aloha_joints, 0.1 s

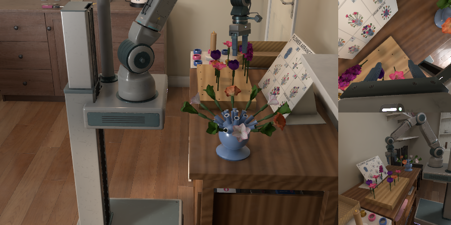R joints -29 27 9 99 -16 60 80, 480 259 248, 3 -18 -98, -57 -81 13, 75. Torso joints 529. Base. Camera 242 -1600 889, -3 89 -45, 100 4 0
[-0.504, 0.467, 0.159, 1.734, -0.271, 1.045, 1.396, 0.68, 0.529, 0.000, 0.000, 0.000]

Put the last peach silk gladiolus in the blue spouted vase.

[-0.595, 0.456, 0.178, 1.783, -0.298, 0.946, 1.482, 0.68, 0.529, 0.000, 0.000, 0.000]
